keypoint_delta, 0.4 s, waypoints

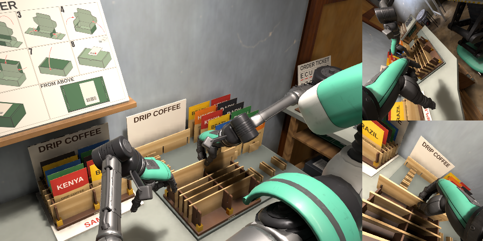R 87 648 826, -8 99 8, -55 -11 83, 0, tips 15 40 124, 23 53 126, 6 53 125, -10 43 56, -21 40 52. L -54 599 611, -9 99 14, -82 0 -58, 72, tips 15 12 123, 15 -106 124, 6 -44 75, -10 -40 66, -21 -39 59. Base. Camera 784, 1 52 85, 100 -2 0

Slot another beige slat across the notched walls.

R500518500500499500500499500t502518493i498490496m499491495r499499500l500500500 L500500500503500503496500498t501499500i501500500m500500500r500500499l500500500 B500500500
